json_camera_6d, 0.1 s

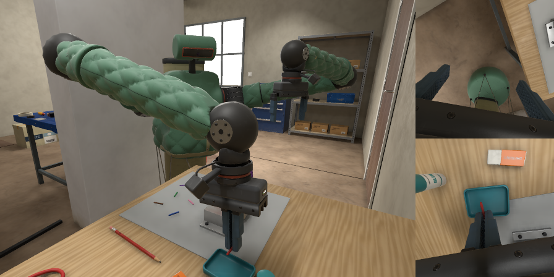R 47 188 411, 4 98 17, -85 -6 52, 4. L 281 -74 795, 0 96 27, -94 9 -32, 110. Camera 1136, 0 -96 -27
{"right": {"position": [0.047, 0.188, 0.411], "rotation": [-0.517, 0.164, -0.840, -0.855, -0.058, 0.515], "gripper": 0.004}, "left": {"position": [0.281, -0.074, 0.795], "rotation": [0.334, 0.258, -0.907, -0.943, 0.088, -0.322], "gripper": 0.110}}

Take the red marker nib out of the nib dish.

{"right": {"position": [0.047, 0.166, 0.403], "rotation": [-0.405, 0.112, -0.907, -0.910, 0.046, 0.412], "gripper": 0.000}, "left": {"position": [0.281, -0.074, 0.794], "rotation": [0.334, 0.258, -0.907, -0.943, 0.089, -0.322], "gripper": 0.110}}
